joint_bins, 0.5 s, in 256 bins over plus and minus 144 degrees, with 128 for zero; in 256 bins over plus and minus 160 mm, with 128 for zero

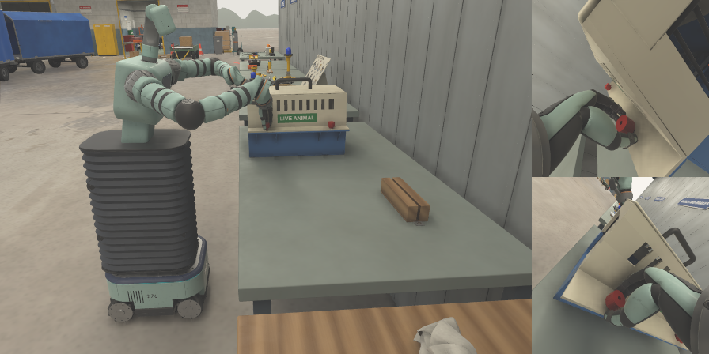R joints 62 66 -40 102 121 -70 -11, 534 -170 146, 5 14 -99, 32 94 14, 31, tips 13 17 104, 18 60 105, 3 61 105. L joints 77 71 -65 129 62 -85 104, 532 168 147, 24 -2 -97, -97 10 -24, 32, tips 14 -17 105, 17 -62 106, 3 -61 105. Torso joints 179. Base. Camera 460 -1630 507, 4 93 -37, 100 -5 -2

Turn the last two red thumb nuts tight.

131 122 129 114 148 110 109 96 128 128 128 128 128 128 128 128 128 128 128 128 128 128 128 128 101 127 127 128 128 129 128 128 128 128 128 128 128 128
